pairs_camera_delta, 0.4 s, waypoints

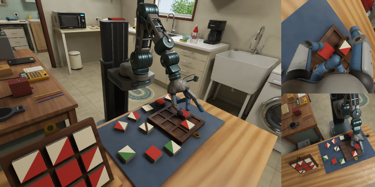R 218 82 750, 29 96 7, -74 27 -62, 38, tips 0 -28 158, 94 0 157, 0 29 158, 23 0 99. Base. Camera 494, 6 -86 -51

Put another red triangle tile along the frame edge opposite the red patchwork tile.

position x=-7 y=-34 z=+18 rotation rx=+0.4 ry=-2.2 rz=-1.7 grip=-1 thumb thumb_x=+0 thumb_y=+0 thumb_z=+0 index index_x=+0 index_y=+0 index_z=+0 middle middle_x=+0 middle_y=+1 middle_z=+0 ring ring_x=+0 ring_y=+0 ring_z=+0 | base forward=+0 left=+0 turn_left=+0.0
